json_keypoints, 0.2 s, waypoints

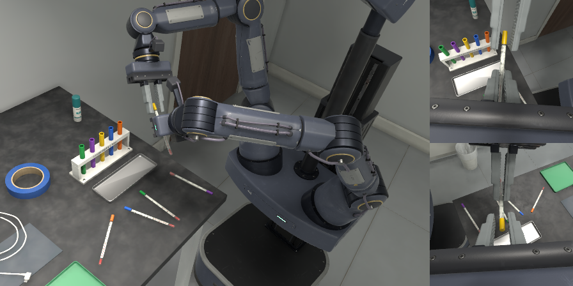R 437 -289 252, 27 66 -70, 96 -24 14, 20. L 456 -234 239, -21 -68 -71, -95 30 -1, 7. Camera 1000 325 907, -61 -43 -67, -69 71 17
{"right": {"points": [404.4, -367.9, 336.3, 417.8, -284.1, 249.2, 455.9, -293.7, 254.8]}, "left": {"points": [480.8, -152.9, 323.2, 442.6, -230.0, 238.5, 468.5, -238.3, 238.7]}}

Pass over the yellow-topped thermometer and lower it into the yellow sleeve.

{"right": {"points": [405.4, -366.3, 335.7, 428.7, -284.4, 250.6, 447.9, -289.3, 253.5]}, "left": {"points": [479.8, -152.4, 323.4, 445.8, -230.9, 238.6, 465.1, -236.9, 238.9]}}
